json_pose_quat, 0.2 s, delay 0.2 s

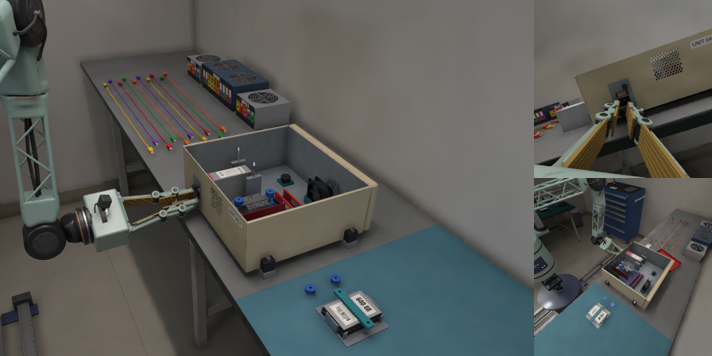R 607 520 844, 100 0 -1, 0 -89 -45, 19. Base. Camera 283 -414 1512, 44 73 -52, 87 -49 5
{"arm": {"position": [0.607, 0.520, 0.844], "rotation": [0.163, -0.690, 0.163, -0.686], "gripper": 0.019}, "base": [0.000, 0.000, 0.000]}

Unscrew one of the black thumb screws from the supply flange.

{"arm": {"position": [0.607, 0.518, 0.842], "rotation": [0.235, -0.669, 0.234, -0.665], "gripper": 0.009}}
